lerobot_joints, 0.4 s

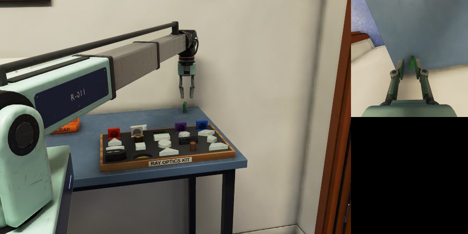R joints -58 91 262 262 0 -91 -21, 568 835 89, 0 0 -100, -98 19 0, 26. Torso joints 628. Base. Camera 235 -493 462, 20 92 -33, 98 -21 -2
{"j1.pos": -58.2, "j2.pos": 91.1, "j3.pos": 261.7, "j4.pos": 261.6, "j5.pos": 0.0, "j6.pos": -91.2, "j7.pos": -20.7, "grip.pos": 27, "t1.pos": 628.3, "forward.pos": 0.0, "left.pos": 0.0, "turn_left.pos": 0.0}

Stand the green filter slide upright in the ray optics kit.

{"j1.pos": -59.2, "j2.pos": 89.9, "j3.pos": 277.4, "j4.pos": 277.2, "j5.pos": 0.1, "j6.pos": -90.0, "j7.pos": -9.1, "grip.pos": 27, "t1.pos": 628.3, "forward.pos": -0.2, "left.pos": 0.1, "turn_left.pos": 0.0}
